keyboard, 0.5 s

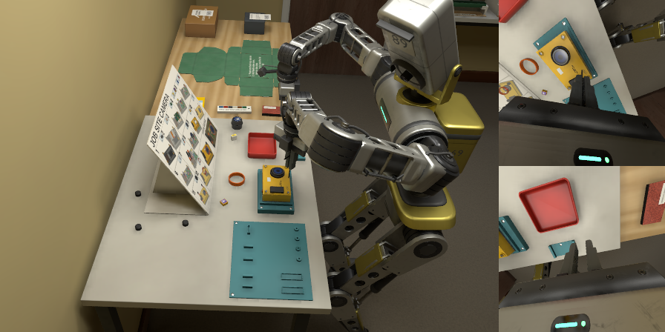R 149 819 1214, 0 100 0, 2 0 100, 16. L 150 802 911, 0 100 0, 71 0 -71, 2. Base. Camera 942, 3 67 74, 100 -4 0

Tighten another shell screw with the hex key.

L> r1 w22 q60 x2
